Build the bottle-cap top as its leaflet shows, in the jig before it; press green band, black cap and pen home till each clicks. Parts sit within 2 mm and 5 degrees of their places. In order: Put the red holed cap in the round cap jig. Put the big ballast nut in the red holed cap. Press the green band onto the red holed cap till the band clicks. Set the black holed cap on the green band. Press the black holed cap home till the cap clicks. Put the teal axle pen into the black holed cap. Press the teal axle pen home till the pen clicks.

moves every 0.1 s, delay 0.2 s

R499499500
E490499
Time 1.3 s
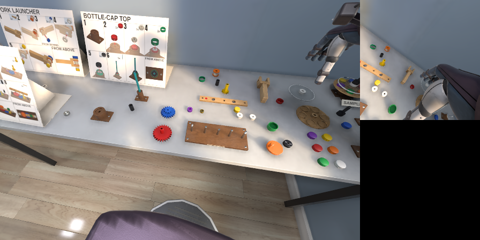C554 R581555331500600500532500595081t513490603i518589604m503590605r489590602l476588586e605516249 E519554

E464498
E430496
E401494
E390493
R499500499 E399493
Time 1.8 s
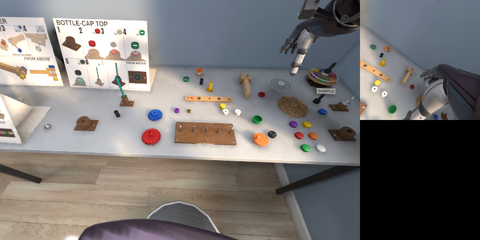C553 R557555347500600500509500600081t513490603i518589604m503590605r489590602l476588586e599516272 E506553

E427495
hold
hold
hold
hold
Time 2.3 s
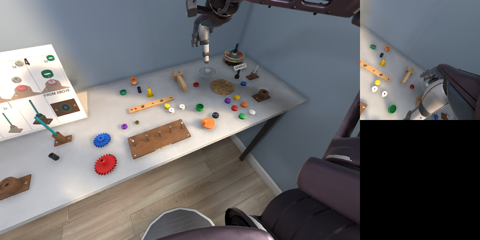C552 R513556360500600500472500596081t513490603i518589604m503590605r489590602l476588586e579517305 E484552

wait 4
Ri501500500r500491501l500498501
Rm501500500r500464495l502480506
Ri502500500m502500500r502446473l505455497
Rr502456456l506448473
Rl503467461
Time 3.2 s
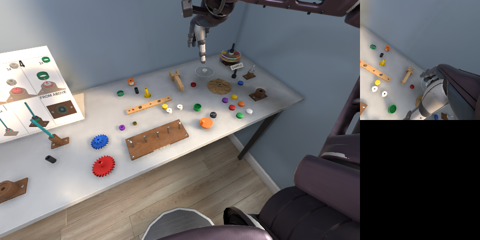C552 R512556360500600500472500596081t513490603i519589604m505590605r490543588l479554589e579517305 E484552

Rl502489470
Rl500500486
Rr500501496l501500495
Rl500501497 B502502504
Rr500501497l500500499 B505508515
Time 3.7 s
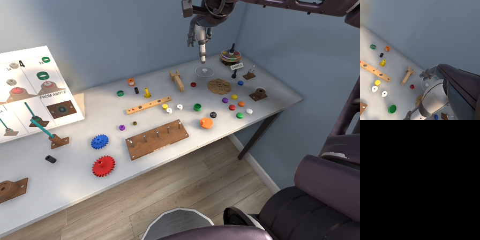C552 R512556360500600500472500596081t513489603i520589604m505590605r491533558l482532551e579517305 E484552

Rl500500499 B510515530
B515522544
B520529556
B523534565
B524537570
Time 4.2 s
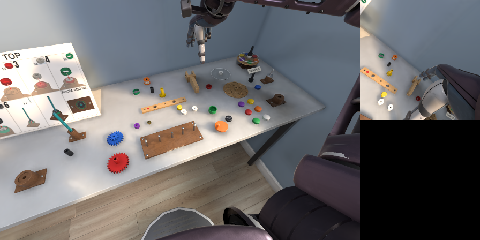C552 R512555360500600500472500596081t513489603i520589604m505590605r491534556l482532550e582517303 E484552

B524538573
B524539574
B523536569
B521531562
B518526551
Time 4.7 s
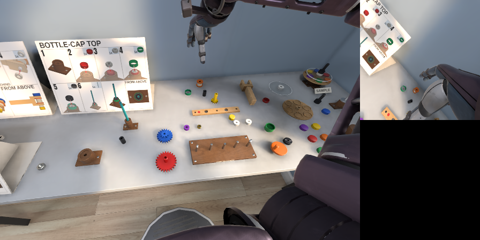C552 R512556360500600500472500596081t513489603i520589604m505590605r491534556l482532550e579517305 E484552

B513519538
B508511522
hold
R502499498
hold
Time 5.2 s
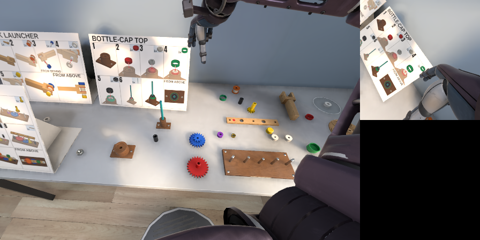C552 R513555359500600500472500596081t513489603i520589604m505590605r491534556l482532550e580517305 E484552

hold
hold
hold
hold
hold
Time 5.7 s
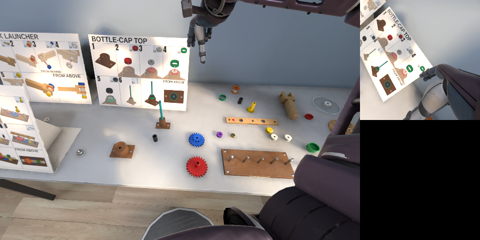C552 R512556360500600500472500596081t513489603i520589604m505590605r491534556l482532550e579517305 E484552

R498500498500500501500
R494502497498501504500
R489506494494503510500
R482509490489506516500e503506502
R476511486485508523500e504508502
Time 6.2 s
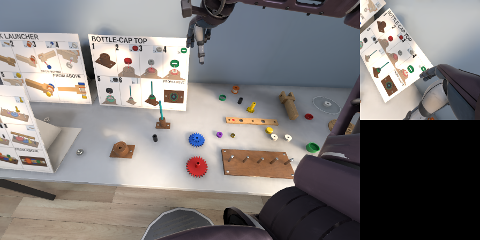C552 R510557359494600497473502596081t513489603i520589604m505590605r491534556l482532550e579518306 E484552

R470510483480511529500e505511503
R466508481474516535500e506515504
R464502481468520539500e507517504
R464496483461525543500e508520504
R467489488454529546500e510522503
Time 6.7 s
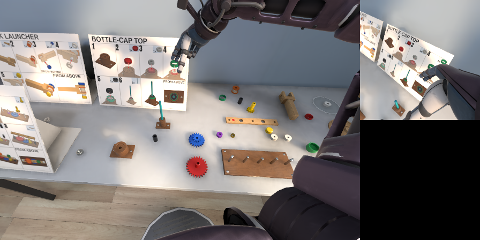C552 R492560349437570467489534593081t513489603i520589604m505590605r491534556l482532550e581523308 E484552

R473484496447533548500e510523502
R482481507440536549500e511524501
R494483520433539549500
R508489533428541549500
R522501542424543550500
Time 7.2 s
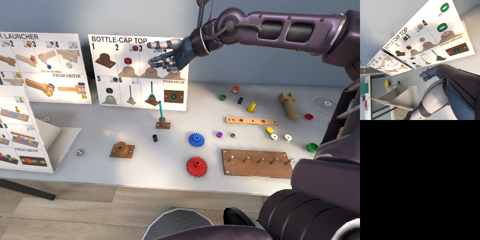C552 R482549353403474500476592532081t513489603i520589604m505590605r491534556l482532550e585534309 E484552

R535517546423544549500
R546535546423545549500
R554552539425547549500e511524493
R559567528428549548500e512521491
R562575513432551546500e511518490
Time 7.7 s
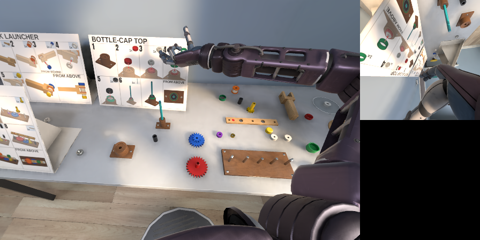C552 R501561376465480591414546477081t513489603i520589604m505590605r491534556l482532550e591546306 E484552

R557572500438551544500e511517490
R546557491447549542500e509514492
R535543485455547540500
R527534482462544536500
R521529479467541531500
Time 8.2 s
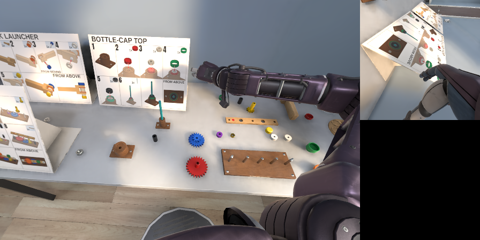C552 R529595376521571567415479548081t513489603i520589604m505590605r491534556l482532550e596554302 E484552

R518525478471538526500
R514521478475534521500e504507495
R511516480479529517500e504507495
R508512482483523513500e502507496
R506508486487518509500
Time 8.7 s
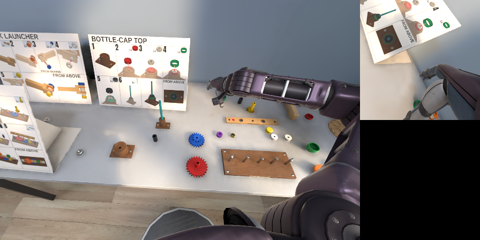C552 R537608365508599514470489595081t513489603i520589604m505590605r491534556l482532550e597557300 E484552

R504506491492512505500
R501502496496506502500
hold
R499499499
hold
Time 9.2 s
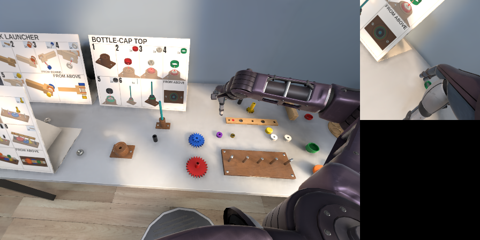C552 R539611360500600500489500599081t513489603i520589604m505590605r491534556l482532550e598558299 E484552

hold
hold
hold
R499499499
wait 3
R512500499500501500500t500511501i500485501m500488500
R526500499500502500500t500512501
R542500499500506500500t500513501i500487500m500488500
R552500500500509500500t500512500i500492500m500488500
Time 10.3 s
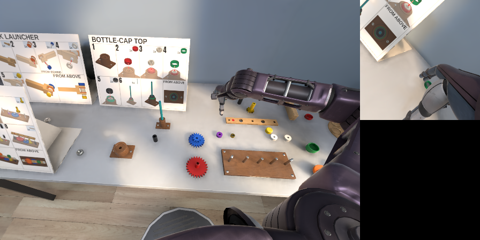C552 R542611360500600500490500599074t513495604i520580606m505583605r491534556l482532550e600558296 E484552

R558501500500511500500t500505500i500495500m500495500
R559501500500512500500t500505500i500496500m500495500
R559500500501513500500t500504500
R559500500501514500500t501517498i500493499m500492498r500500498l500501499
R560501500500515499500t500505500i500497500m500497500r500500499l501500500
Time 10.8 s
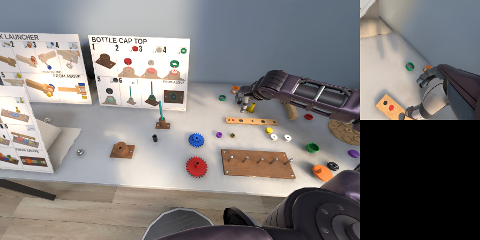C552 R568612360499600500506500600050t513508605i520569605m505571605r491534556l482532550e608556283 E484552

R558501500500515499500t500498500i500501500m500499500r500500501
R558500500500515499500m500502501r500500501l500500501
R558500500500514500500
R558500500500514500500m500501500e502501494
R559501500500514499500e501502497
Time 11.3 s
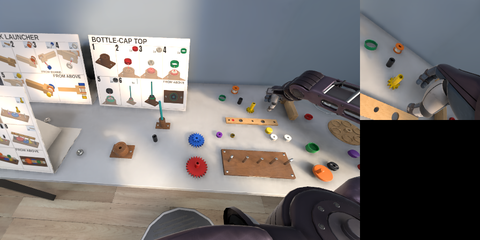C552 R598612361500600500531500595044t513511605i520568605m505568605r491534556l482533550e611554275 E484552

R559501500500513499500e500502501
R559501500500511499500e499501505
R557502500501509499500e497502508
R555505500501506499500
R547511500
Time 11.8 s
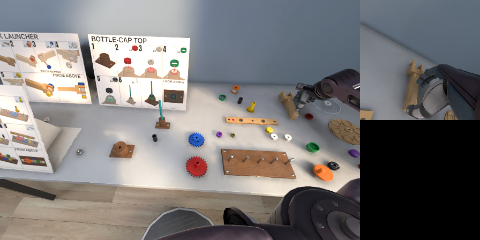C552 R627612361499600500550501587045t513510605i520568605m505569605r491534556l482533550e611554275 E484552

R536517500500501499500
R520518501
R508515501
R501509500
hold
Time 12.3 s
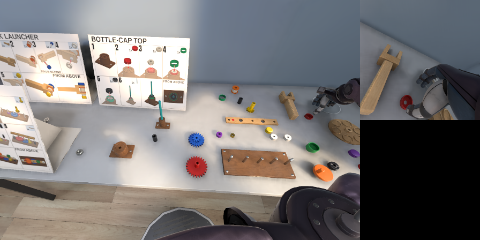C552 R646619361500600500553500585045t513510605i520568605m505569605r491534556l482533550e608557282 E484552

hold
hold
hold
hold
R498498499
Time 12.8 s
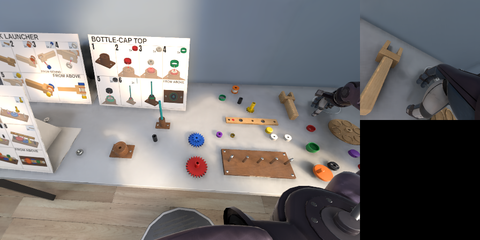C552 R646621362500600500553500585045t513510605i520568605m505569605r491534556l482533550e608558282 E484552

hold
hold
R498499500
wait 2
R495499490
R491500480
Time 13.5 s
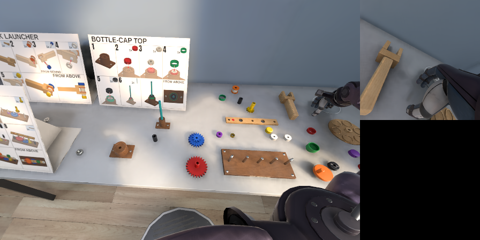C552 R646620362500600500553500585045t513510605i520568605m505569605r491534556l482533550e608557282 E484552

R487499469
R485499464
R486499465
R488500470
R490500478
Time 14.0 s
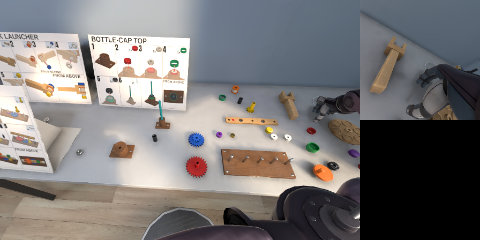C552 R642620350501600501553499585045t513510605i520568605m505569605r491534556l482533550e613551267 E484552

R493500485
R496500493
hold
hold
hold
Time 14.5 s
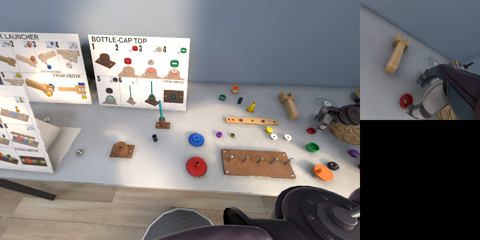C552 R639621342500600500553500585045t513510605i520568605m505569605r491534556l482533550e614548261 E484552

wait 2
R498500500
R498503499
R498505498
R498505498
R497505498
R497505498
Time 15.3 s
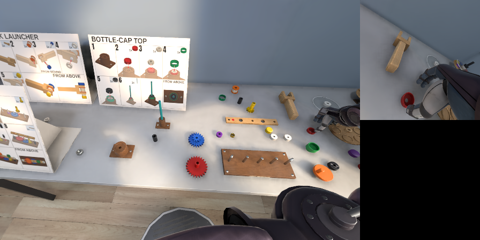C552 R638622341500600500553500585045t513510605i520568605m505569605r491534556l482533550e614549262 E484552

R497506498
R498506499
R499506500
R499506500
R499505500
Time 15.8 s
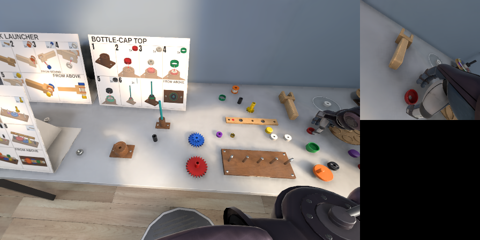C552 R638625341500600500553500585045t513510605i520568605m505569605r491534556l482533550e614549262 E484552

R499505500
R499505500
R499505500
R499505500
hold
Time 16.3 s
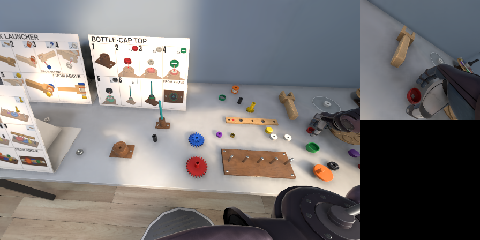C552 R638628341500600500553500585045t513510605i520568605m505569605r491534556l482533550e614550264 E484552

R498502500
R498502500
R498502500
R499502500
R499500500
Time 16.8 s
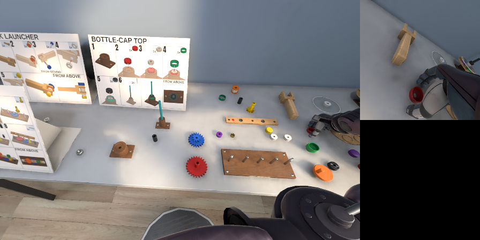C552 R638629341500600500553500585045t513510604i520568605m505568605r491534556l482533550e614550264 E484552

hold
hold
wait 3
R498498499
R498497499t500505500i500495500m500495500
hold
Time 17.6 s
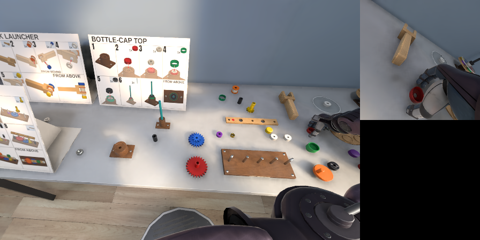C552 R638629340500600500553500585045t513510604i520568605m505568605r491534556l482533550e614550264 E484552

R499498500t500505500i500495500m500495500
Rt500504500i500495500m500495500
Rt500504500i500495500m500495500
Rt500504500i500495500m500495500
Rt500504500i500495500m500495500
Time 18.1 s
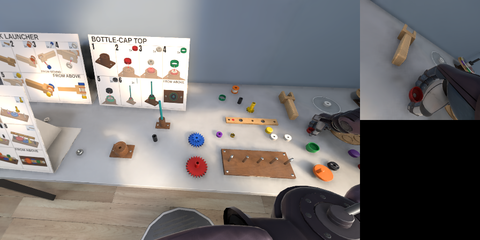C552 R638629340500600500553500585030t513517605i520560605m505560605r491534556l482533550e614550264 E484552

Rt500504500i500495500m500495500
Rt499500500i500495500m500498500
Rt500504499i500499499
Rt500507498m500499499r500500498l501500498
Rt501509498i500499499m500497499
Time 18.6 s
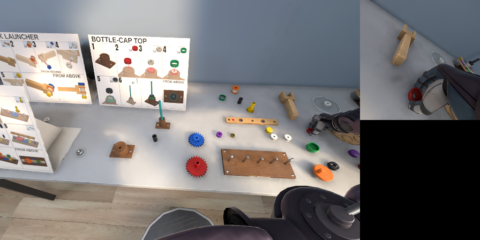C552 R638629340500600500553500585026t513518605i520556605m505557605r491534556l482533550e614550264 E484552

Rt501507499i499497500r500500497
Ri499496500l500500498
Rr500500498
hold
R498493500t500506499r500501498l500501499
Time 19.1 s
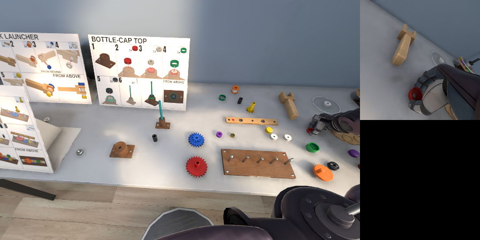C552 R638629340500600500553500585025t513519604i520557606m505557605r492534552l482533547e614550264 E484552

R495480499
R485470498500498500500
R468466496500492500500
R453472495500486500500
R443483494500483500500
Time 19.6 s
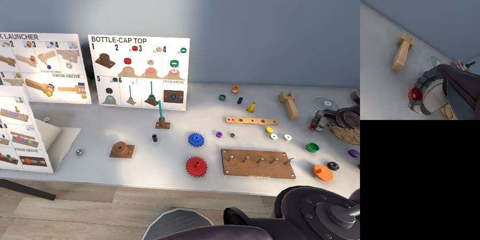C552 R632619340500600500550500587025t513519604i520556606m505557605r492535551l482534546e614547258 E484552

R438493493499481501500
R438497493499480501500e500499494
R438498493499479501500e500501498
R440498493500479501500e500501500
R441499493500478501500e500502504
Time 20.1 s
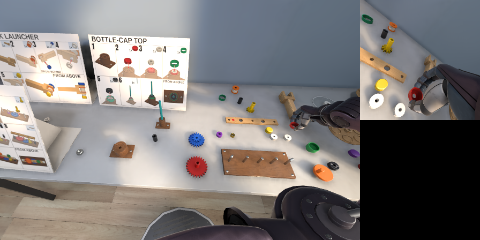C552 R601614336500600500517500598025t513519604i520556606m505557605r492535551l482534546e614544253 E484552

R442499494500478500500
R443498494500478500500
R445498494500479501500
R447498494499479501500
R448498494499479501500
